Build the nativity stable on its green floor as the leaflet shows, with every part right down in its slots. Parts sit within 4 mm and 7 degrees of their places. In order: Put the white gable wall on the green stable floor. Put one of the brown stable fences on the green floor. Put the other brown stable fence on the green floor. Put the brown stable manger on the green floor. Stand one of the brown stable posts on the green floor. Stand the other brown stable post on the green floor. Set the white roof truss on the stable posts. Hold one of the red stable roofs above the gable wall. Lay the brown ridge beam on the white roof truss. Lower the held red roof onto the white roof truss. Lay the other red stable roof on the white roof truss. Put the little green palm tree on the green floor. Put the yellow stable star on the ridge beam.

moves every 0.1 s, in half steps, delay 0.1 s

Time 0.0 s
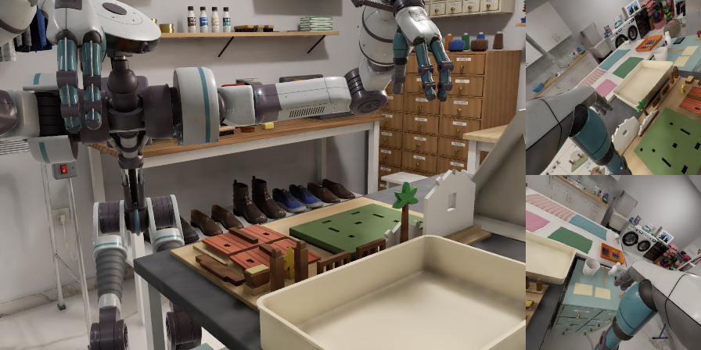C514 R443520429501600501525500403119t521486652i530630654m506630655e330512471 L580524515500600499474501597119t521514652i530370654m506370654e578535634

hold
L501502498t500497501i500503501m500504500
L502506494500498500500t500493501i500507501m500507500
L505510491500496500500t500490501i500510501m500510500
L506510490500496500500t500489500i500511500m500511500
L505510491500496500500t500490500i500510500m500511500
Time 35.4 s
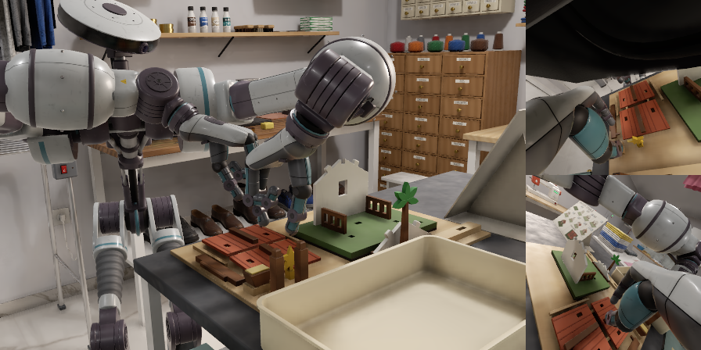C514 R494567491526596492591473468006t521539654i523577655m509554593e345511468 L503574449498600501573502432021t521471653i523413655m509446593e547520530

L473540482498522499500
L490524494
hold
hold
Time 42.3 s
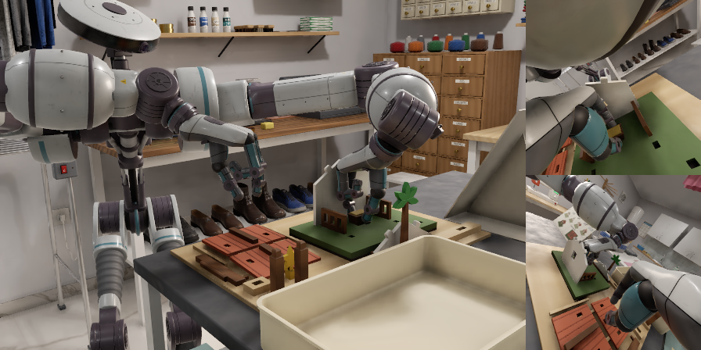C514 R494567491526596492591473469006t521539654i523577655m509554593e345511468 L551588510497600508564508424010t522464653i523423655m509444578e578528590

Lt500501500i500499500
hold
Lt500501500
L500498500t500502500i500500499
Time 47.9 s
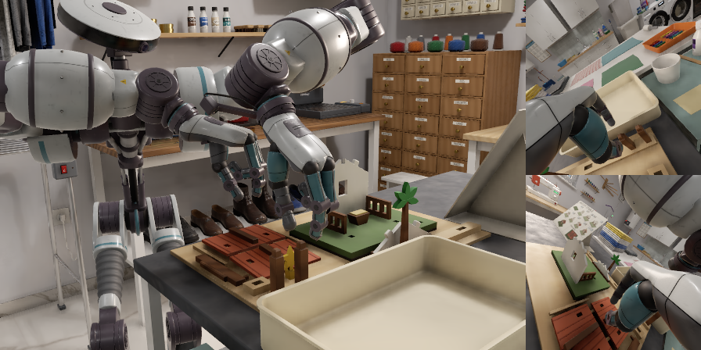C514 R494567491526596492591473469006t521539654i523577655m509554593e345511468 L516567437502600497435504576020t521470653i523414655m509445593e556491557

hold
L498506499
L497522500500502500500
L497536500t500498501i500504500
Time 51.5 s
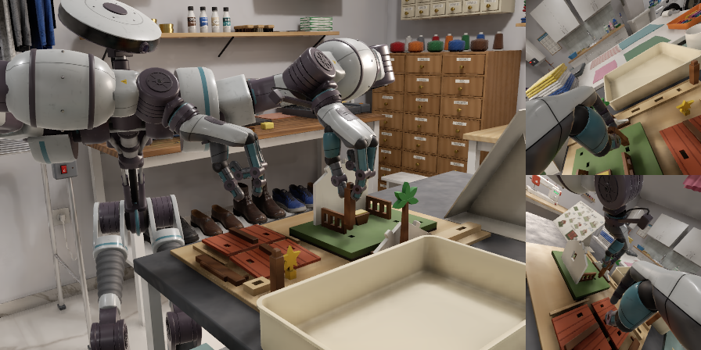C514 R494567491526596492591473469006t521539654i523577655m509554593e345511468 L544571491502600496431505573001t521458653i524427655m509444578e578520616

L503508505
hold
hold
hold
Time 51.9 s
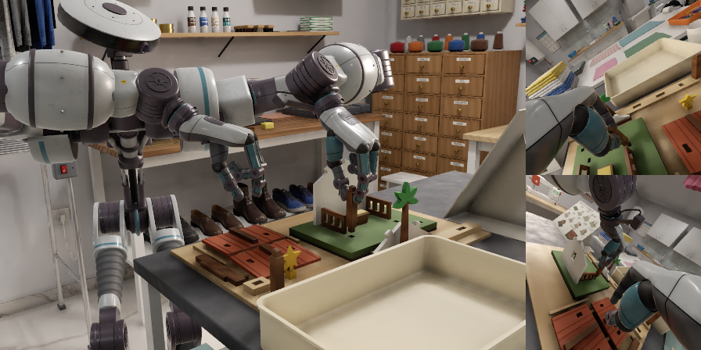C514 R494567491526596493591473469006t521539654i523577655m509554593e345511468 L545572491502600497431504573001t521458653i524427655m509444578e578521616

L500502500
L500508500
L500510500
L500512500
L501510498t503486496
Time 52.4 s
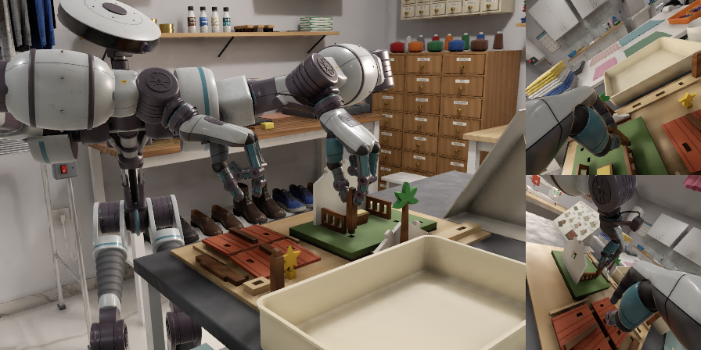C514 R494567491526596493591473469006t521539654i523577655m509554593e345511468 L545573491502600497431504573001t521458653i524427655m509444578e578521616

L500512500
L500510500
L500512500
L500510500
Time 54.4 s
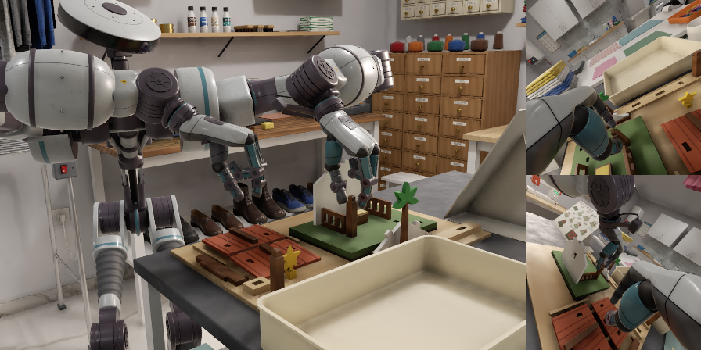C514 R494567491526596493591473469006t521539654i523577655m509554593e345511468 L545571491502600497431504573017t522468653i523416655m509445583e578520616

L480472472500524500500m500500504
L472482456500534500500
L468486448500540500500t500501500i500499500m499500503e497480473
L467488444500542500500t500502500i500498500m499500503e497482468
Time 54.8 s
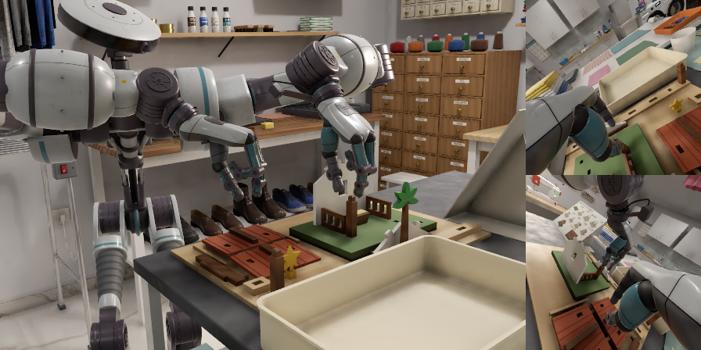C514 R494567491526596492591473469006t521539654i523577655m509554593e345511468 L540566485502600497445504584017t521468653i523416655m509446588e577515612

L465490443499542502500
L465494443499542502500m500499502
L465494443499542502500
L468494443497542500500
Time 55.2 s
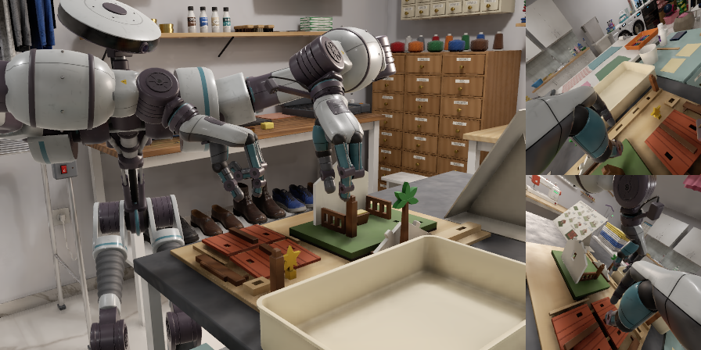C514 R494567491526596492591473469006t521539654i523577655m509554593e345511468 L533564474501600497472503596020t521470653i523414655m508446592e576510604

L467496441497542500500
L465498443499542502500
L465498443499540502500
L465500443499540502500
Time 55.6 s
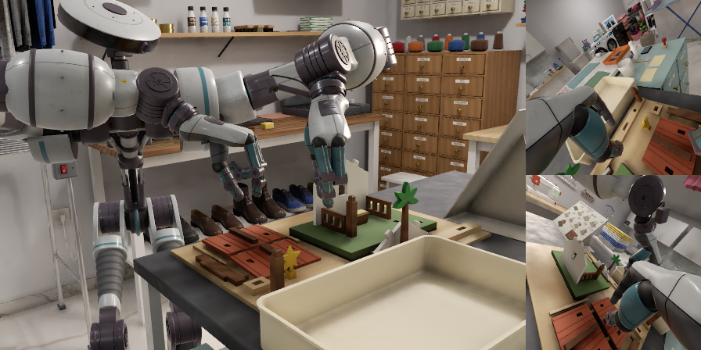C514 R494567491526596492591473469006t521539654i523577655m509554593e345511468 L526563462501600497500503600020t521470653i523414655m508446592e574505594

L465500443499542502500
L467500441499542502500
L467502441499542502500e487508433
L467504441499542502500e486514429
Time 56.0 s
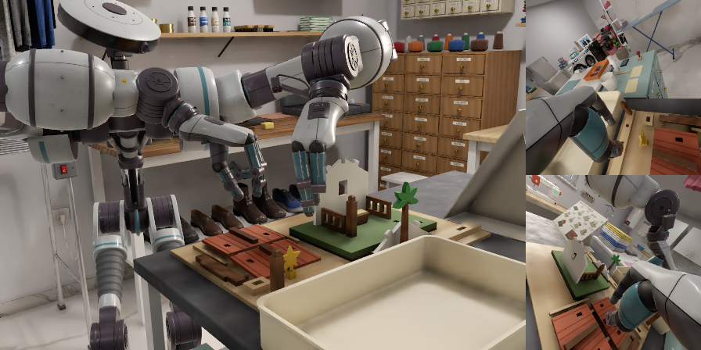C514 R494567491526596492591473468006t521539654i523577655m509554593e345511468 L519563451500600496528504596020t521470653i523414655m508446592e570504581

L465506443500542503500e484518427
L465506443499540502500e480518423
L465506443499540502500
L467510444500540500500
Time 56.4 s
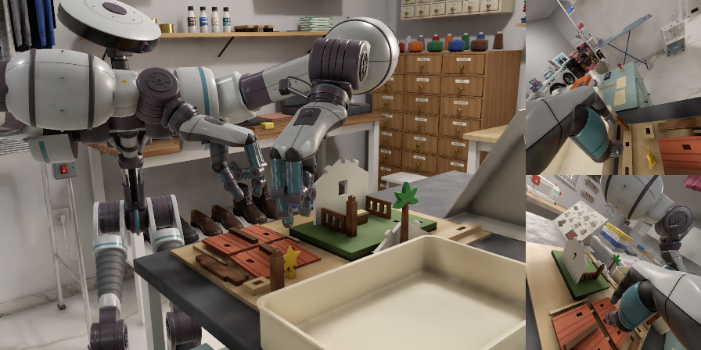C514 R494567491526596492591473468006t521539654i523577655m509554593e345511468 L512564439499600497555504584020t521470653i523414655m508446592e566507566

L468514448500538500500
L476518460499530502500
L486518477499522502500
L495510490
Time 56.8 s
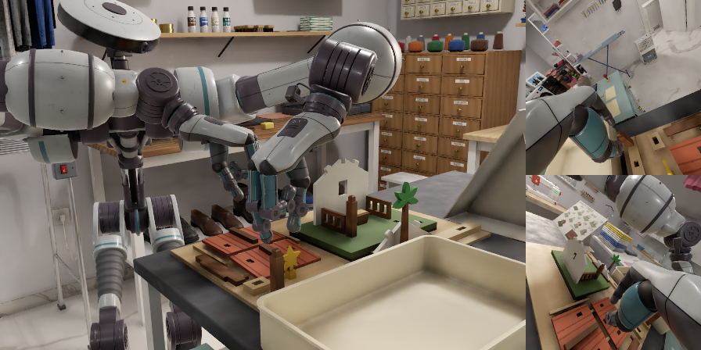C514 R494567491526596492591473468006t521539654i523577655m509554593e345511468 L507567430498600497573504568020t521470653i523414655m508446592e562512554

hold
hold
hold
L500502500
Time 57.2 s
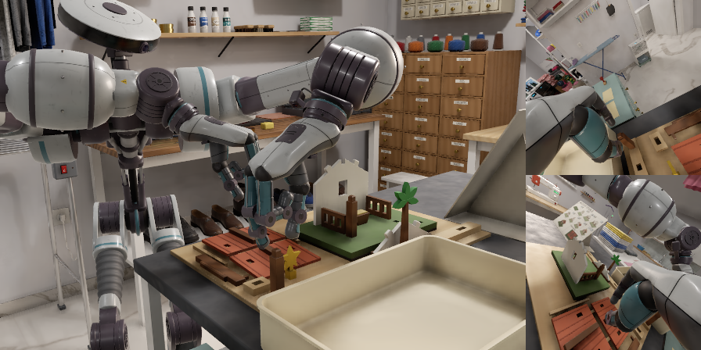C514 R494567491526596492591473469006t521539654i523577655m509554593e345511468 L506567429497600497575504566020t521470653i523414655m508446592e562512553

hold
hold
L502500501
hold
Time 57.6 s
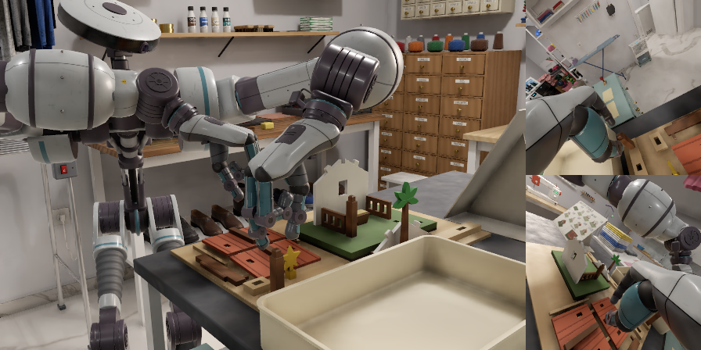C514 R494567491526596493591473469006t521539654i523577655m509554593e345511468 L506568429497600497575504566020t521470653i523414655m508446592e562512553

hold
hold
L498516499501502498500
L496530499t500498500i500502500
L496542499500504500500t500494500i500506500
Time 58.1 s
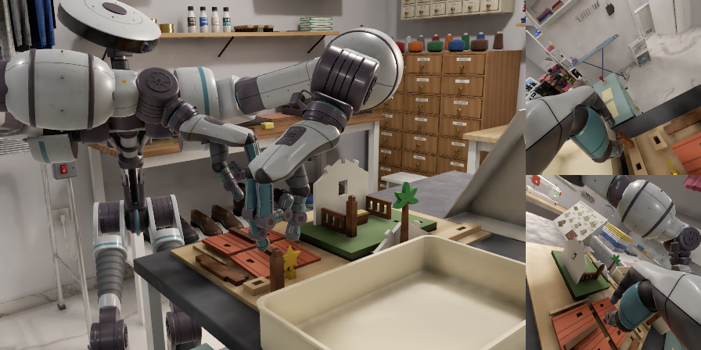C514 R494567491526596492591473469006t521539654i523577655m509554593e345511468 L506571429498600498575503566020t521470653i523414655m508446592e562513552

L498540499
L501534498t500495500i500506500
L500526500t500496500i501506500
L498514499t500496500i501506500
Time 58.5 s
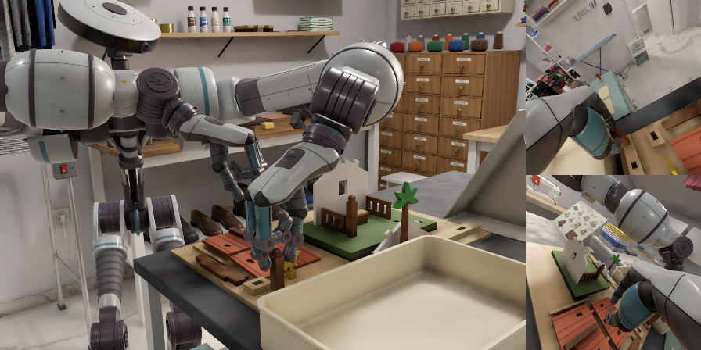C514 R494567491526596492591473469006t521539654i523577655m509554593e345511468 L506578429498600497576504565010t521464653i523421655m508446592e562516552

Lt500496500i501506500
L500500500t500496500i501506500
Lt500496500i501506500
Lt500499499i500502499
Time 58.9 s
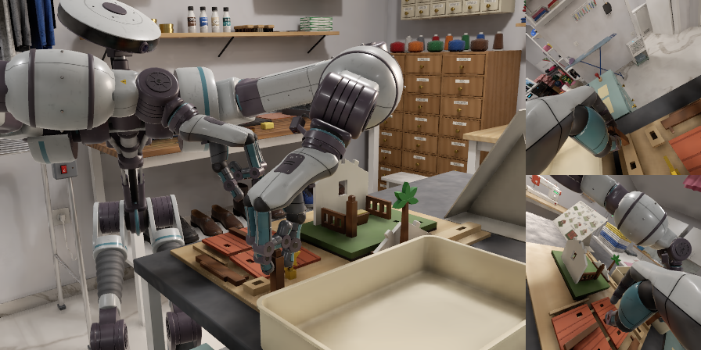C514 R494567491526596492591473469006t521539654i523577655m509554593e345511468 L506578429498600497576504565003t521460654i524427656m508446593e562516552

Lt501494498i501506498m500500499
Lt501489497i501511496m500501496
Lt501486496i502514495
Lm500500496
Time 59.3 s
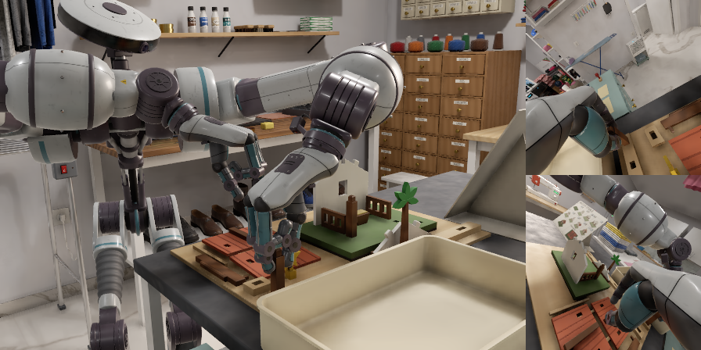C514 R494567491526596493591473469006t521539654i523577655m509554593e345511468 L506578429498600497576504565001t521459653i524428655m508446590e562516552

Lt501486496m500500496
Lt502486496m500500496
Lm500500496
Lt503486496m500500496
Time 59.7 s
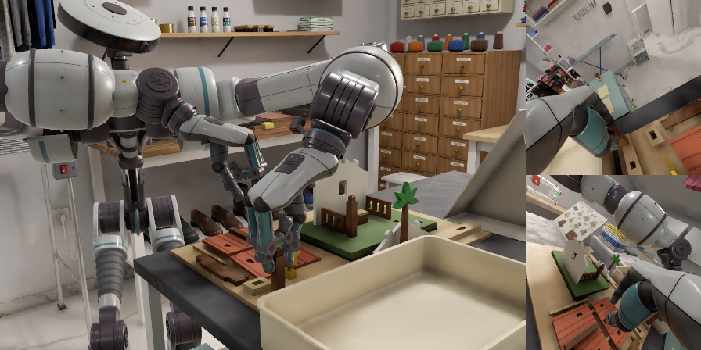C514 R494567491526596493591473469006t521539654i523577655m509554593e345511468 L506578429498600497576504565001t521459653i524428655m509446585e562516552

L498498499
Lm500500496
hold
hold
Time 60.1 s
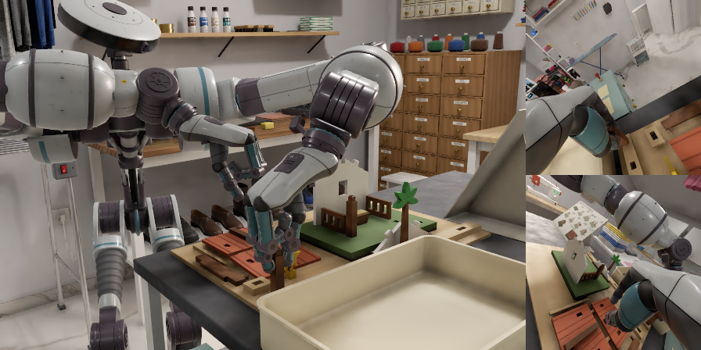C514 R494567491526596493591473469006t521539654i523577655m509554593e345511468 L505578429498600497576504565001t521459653i524428655m509446581e562516552

L500488500m500499498
L502474501
L503460505
L509458514
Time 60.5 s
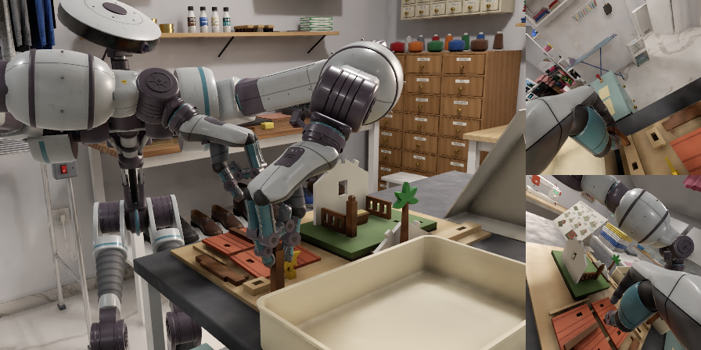C514 R494567491526596493591473469006t521539654i523577655m509554593e345511468 L506574429498600497576504565001t521459653i524429655m509445579e562514552

L529460536
L551462561502498501500
L567466581
L572468590
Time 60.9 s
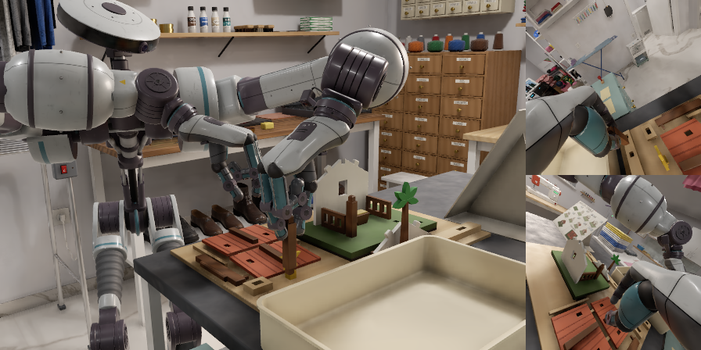C514 R494567491526596493591473469006t521539654i523577655m509554593e345511468 L514566439497600497576504565001t521458653i524429654m509445579e567513564

L573474593501498498500
L574476592
L574480592503498500500e532526597
L575484593
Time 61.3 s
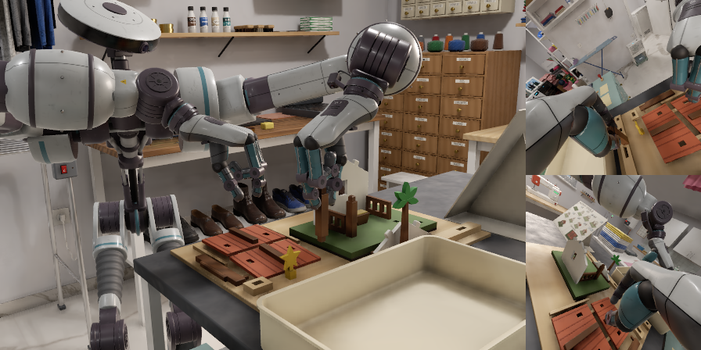C514 R494567491526596493591473469006t521539654i523577655m509554593e345511468 L529561458498600497575504566001t521458653i524429654m509445579e575516584

L577486594
L577486594
L577490594502498501500
L575494593
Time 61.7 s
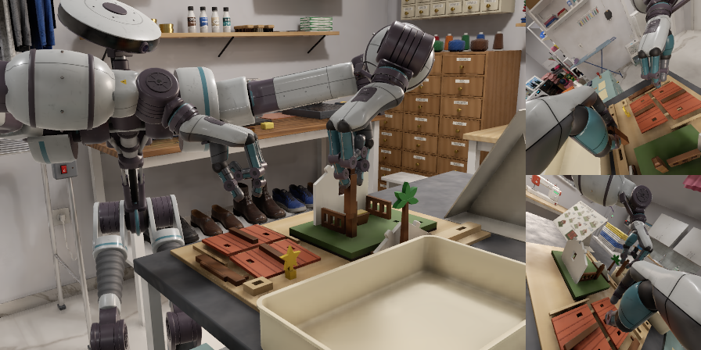C514 R494567491526596493591473469006t521539654i523577655m509554593e345511468 L544558477497600497574504567001t521458653i524429654m509445579e579523603

L577500594503498500500
L577504594
L575512593503498500500
L574522592
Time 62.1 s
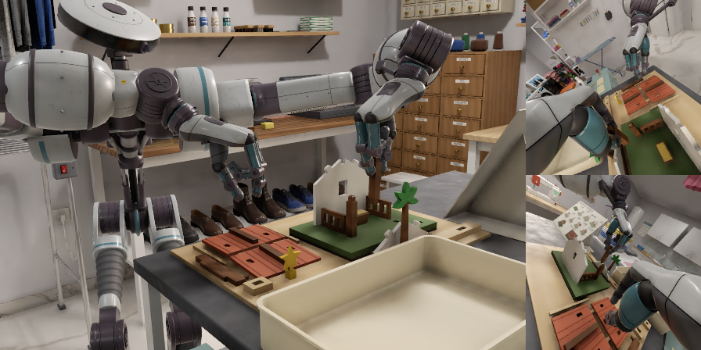C514 R494567491526596493591473469006t521539654i523577655m509554593e345511468 L560559496497600497573504568000t521458653i524429654m509445579e580532621

L569538585
L560552574503498500500
L538556547
L520550523
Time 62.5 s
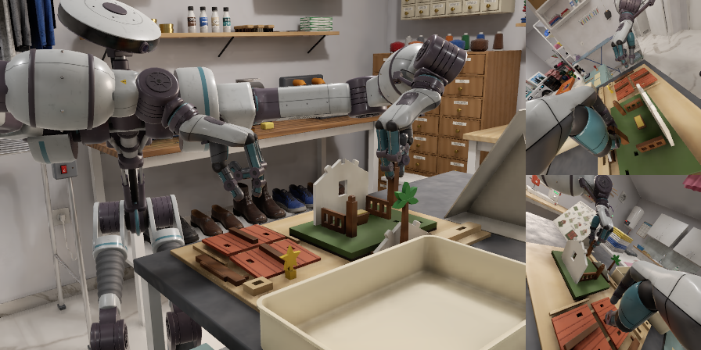C514 R494567491526596492591473469006t521539654i523577655m509554593e345511468 L571568510497600497572504569000t521457653i524429654m509445579e578541634

L506530505
L502512501
hold
hold
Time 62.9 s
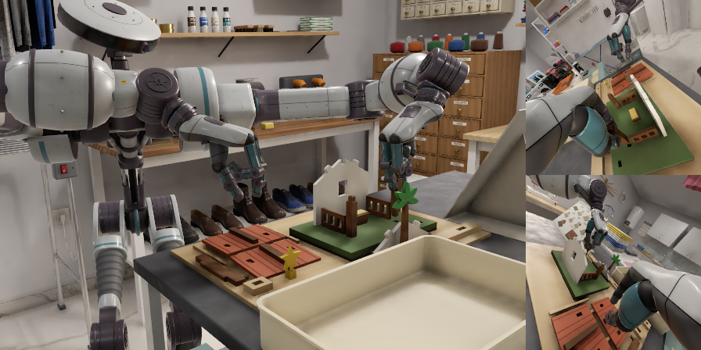C514 R494567491526596493591473469006t521539654i523577655m509554593e345511468 L572572511497600498572503569000t521457652i524429654m509445579e578542635

hold
L500502500
L500506500501502498500
L500508500504502495500
L501508498504502495500
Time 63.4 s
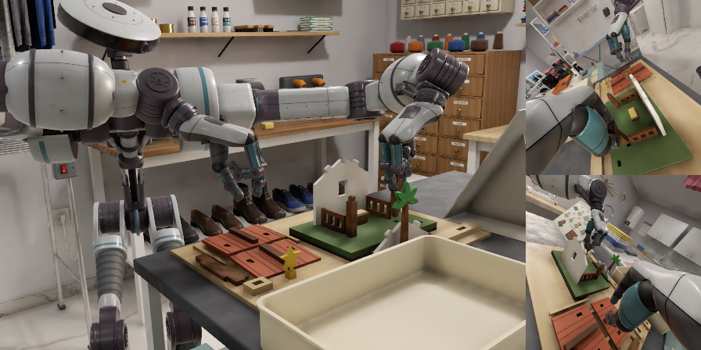C514 R494567491526596492591473469006t521539654i523577655m509554593e345511468 L572572511499600499573502568000t521457652i524429654m509445579e578542634

L501508498503502497500
L500510500501502498500
L500510500
L500510500
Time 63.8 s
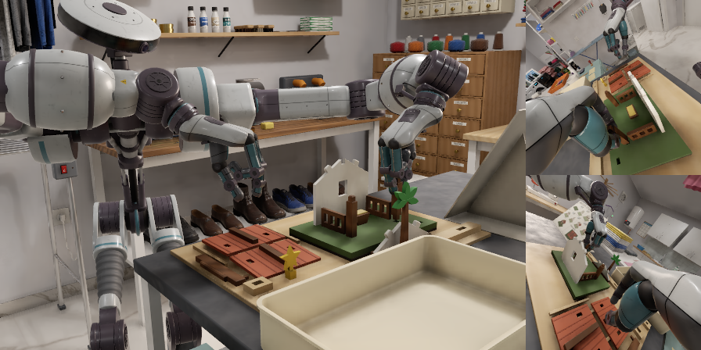C514 R494567491526596492591473469006t521539654i523577655m509554593e345511468 L572574511500600500574500568000t521457652i524429654m509445579e578542634

L500510500
L500512500
L500510500t503488496i502512496m500499500
L500510500
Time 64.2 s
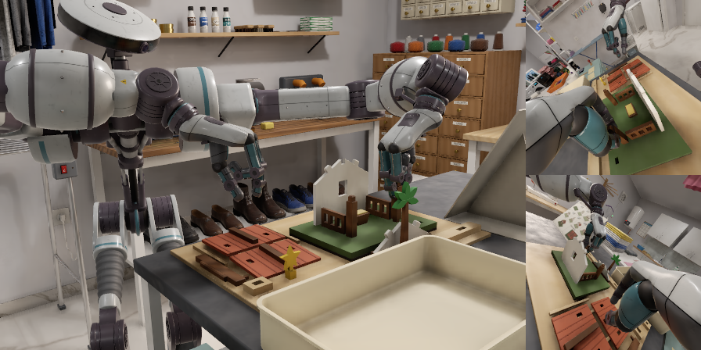C514 R494567491526596492591473469006t521539654i523577655m509554593e345511468 L572576511500600500574500568000t522457652i524429654m509445579e578542634

L500508500
hold
hold
hold
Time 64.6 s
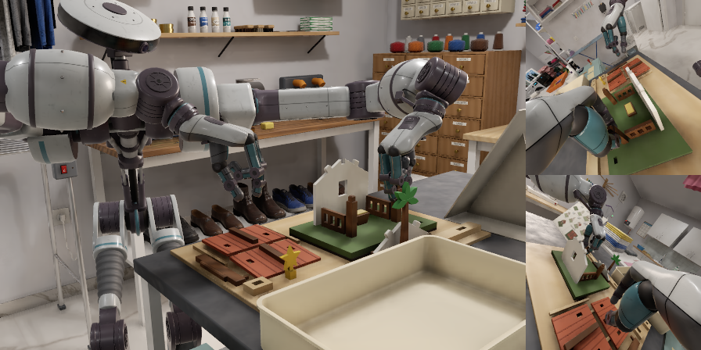C514 R494567491526596492591473469006t521539654i523577655m509554593e345511468 L572577511500600500574500568001t522457652i524429654m509444579e578542634

L500498500t501494498i501506498
Lt500499500i500501500
Lt501500500i500499500
Lt501500500
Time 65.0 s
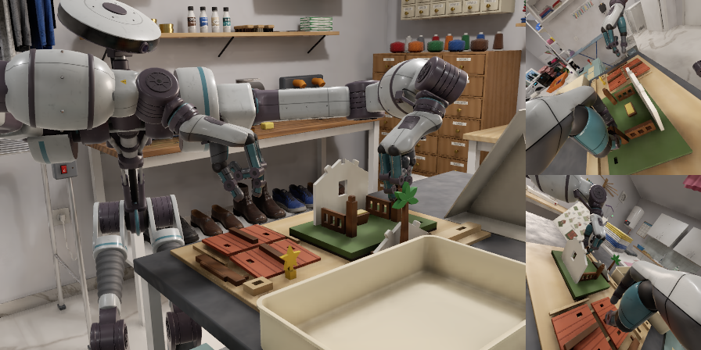C514 R494567491526596493591473469006t521539654i523577655m509554593e345511468 L572577511500600500574500568003t522459653i524427655m509444579e578542634

L500498500t500500499i500500499
L500496500i500500499
L500488500t500504500i499496500m500500501
L500476500t500509500i499489500m500499504
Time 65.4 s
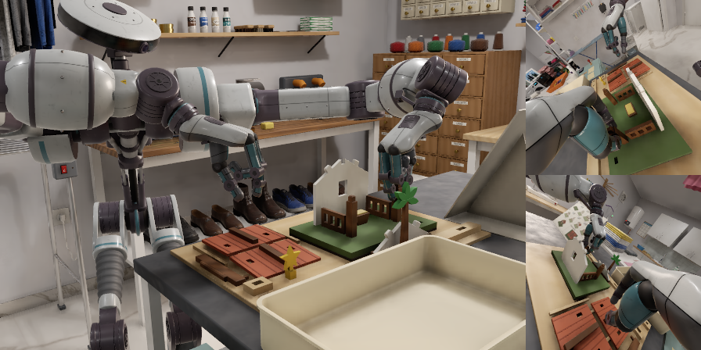C514 R494567491526596493591473469006t521539654i523577655m509554593e345511468 L572576511500600500574500568006t522461652i524425654m509444579e578542634

L500464500t499510501i498489500m500502508
L500458500500498500500t499506501i499493500m500502510
L500466497502490501500t500501500m500501506
L500478494505482504500t500499500i500501500m500499504
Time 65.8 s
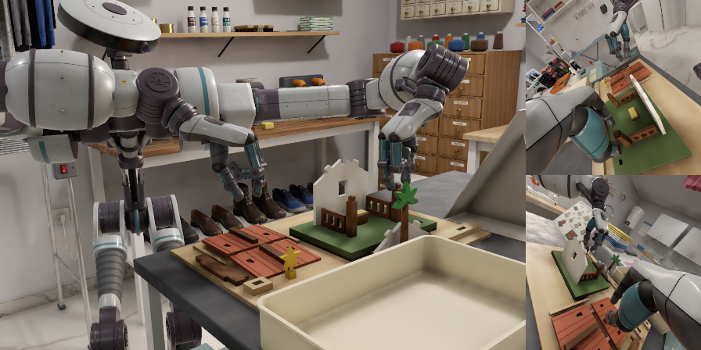C514 R494567491526596493591473469006t521539654i523577655m509554593e345511468 L572569511500600500572500570019t521469653i523415655m509446588e578541633

L502488489508472507500i500501500m500500503
L503492481506466508500m500500503
L504496477508464509500
L504498477506462511500m500500502
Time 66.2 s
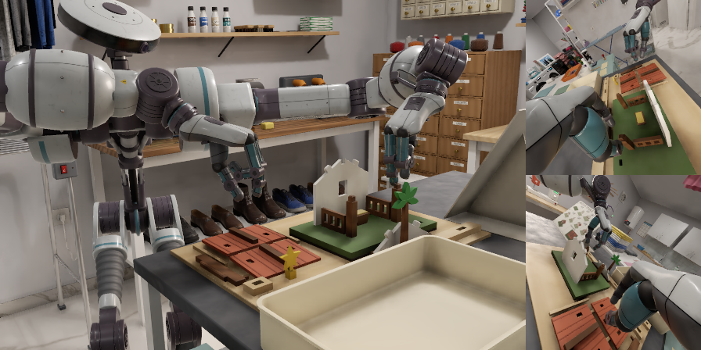C514 R494567491526596492591473469006t521539654i523577655m509554593e345511468 L573567508494600505555500583018t521469653i523415655m509445591e578540632

L507500477505462510500
L506504478504462511500t500499500i500501500
L504504477504462511500t500496500i501504500
L503506479504462511500i500503500
